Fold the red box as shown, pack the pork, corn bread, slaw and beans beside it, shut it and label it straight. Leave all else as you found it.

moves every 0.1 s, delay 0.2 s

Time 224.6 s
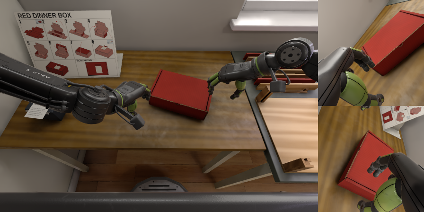C557 R555610335500600501408500539060t515509624i524584625m506584625r490540566l479539559e626559270 L482614323509598516452518414057t515489625i524417625m506417626r490460566l478461559e399536300 E500557

B487501514
hold
hold
hold
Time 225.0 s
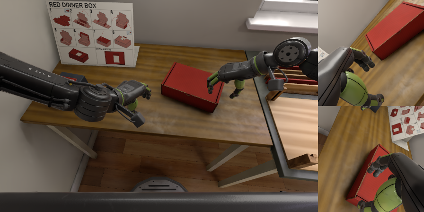C557 R555611336500600501408500539060t515509624i524584625m506584625r490540566l479539559e625559271 L482614324509598516452518414057t515489625i524417625m506417626r490460566l478461559e398536300 E500557

hold
hold
hold
hold
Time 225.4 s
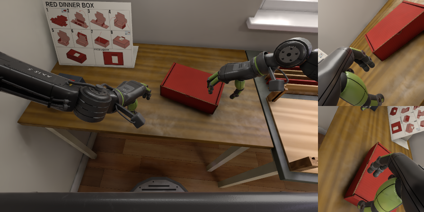C557 R555611334500600500408500539060t515509624i524584625m506584625r490540566l479539559e625559269 L482614323508598515452517414057t515489625i524417625m506417626r490460566l478461559e398536298 E500557

hold
hold
hold
Lt500502500i499498501m500503499
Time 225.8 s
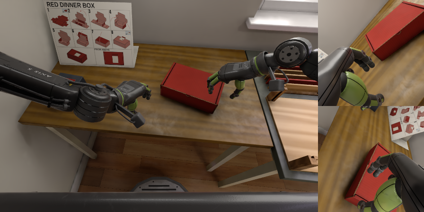C557 R555611335500600500408500539060t515509624i524584625m506584625r490540566l479539559e625559269 L482614323508598515452517414057t515489625i524417625m506417626r490460566l478461559e398536298 E500557

Lt500508501i497491502m499517491
Lt500516500i494483500m499532475
Lt501519499i494481498m500534459
Lt501515498i498487497m499522461
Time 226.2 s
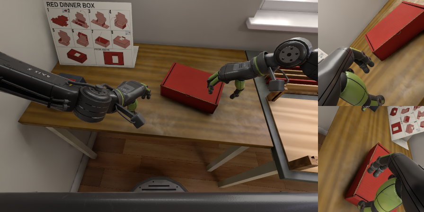C557 R555611335500600500408500539060t515509624i524584625m506584625r490540566l479539559e625559269 L482614323508598515452518414061t515497625i521407627m507435616r490460566l478461559e398536299 E500557

Li498492498m500509475
Lt500503499i497498499m501501490
Lm501500495
hold
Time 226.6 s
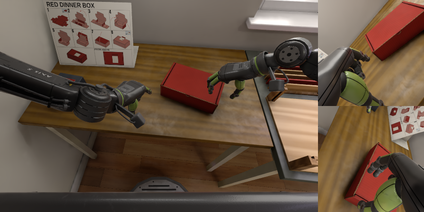C557 R555611335500600500408500539060t515509624i524584625m506584625r490540566l479539559e625559269 L482614323508598515452517414071t515512623i517394624m506457577r490460566l478461559e398536299 E500557

Le494512498
L500499499e487527495
Le485533493
Le487533493
